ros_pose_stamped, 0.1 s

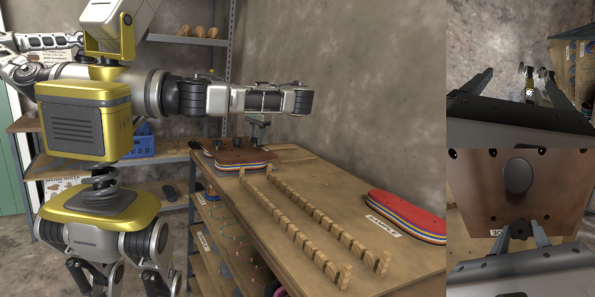R 442 -389 100, 0 -1 -100, 75 66 0, 44. L 331 269 234, 0 0 -100, 0 -100 0, 110. Base. Camera -613 -384 439, 93 11 -35, 15 -99 7
right_pose: {position: {x: 0.4422, y: -0.3888, z: 0.0995}, orientation: {x: 0.413, y: 0.911, z: -0.003, w: 0.003}}
right_gripper: {position: 0.0436}
left_pose: {position: {x: 0.3309, y: 0.2693, z: 0.2345}, orientation: {x: 1.000, y: 0.000, z: 0.000, w: 0.001}}
left_gripper: {position: 0.1100}
base: {forward: 0.0000, left: 0.0000, turn_left: 0.000}

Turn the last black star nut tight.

right_pose: {position: {x: 0.4422, y: -0.3887, z: 0.0995}, orientation: {x: 0.595, y: 0.804, z: -0.005, w: 0.006}}
right_gripper: {position: 0.0337}
left_pose: {position: {x: 0.3305, y: 0.2691, z: 0.2350}, orientation: {x: 1.000, y: 0.000, z: 0.000, w: 0.001}}
